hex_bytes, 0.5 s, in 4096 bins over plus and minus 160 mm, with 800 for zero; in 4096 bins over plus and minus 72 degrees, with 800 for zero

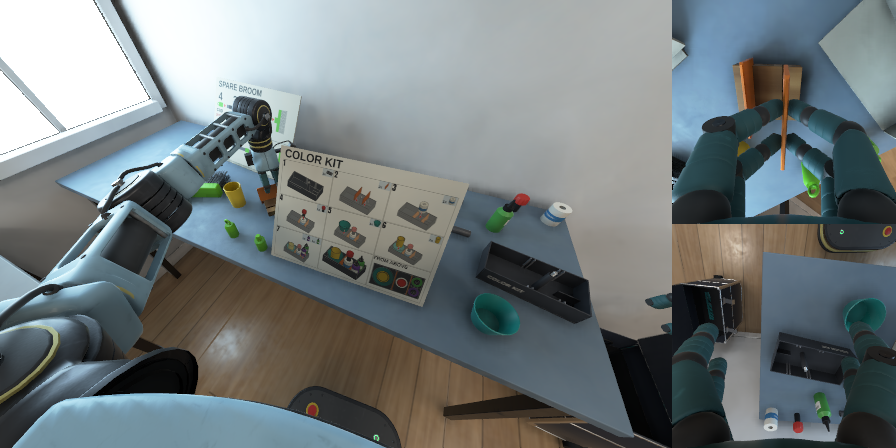R 509 304 90, 0 100 0, -95 0 31, 112, tips 19 -66 131, 19 66 131, -19 66 131, -19 -66 131. L -198 441 551, 0 100 0, 43 0 -91, 0, tips 19 9 130, 19 -7 130, -19 -8 130, -19 7 130. Base. Head 18 48. Camera 1339, 0 75 67, 100 0 0

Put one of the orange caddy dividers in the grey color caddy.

8008008008008008000008008008008008008008008008008008008007FD7FE7BE800800800FFF800800800800800800800800800800800800800800800800800
